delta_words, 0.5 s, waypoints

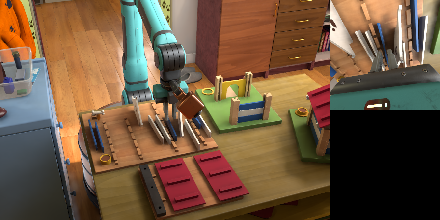R 13 772 1103, 0 100 0, 97 0 25, 17. Camera 839, 0 56 83, 100 1 0

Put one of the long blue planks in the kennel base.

R right 1 down 30 away 1 tipaway 0
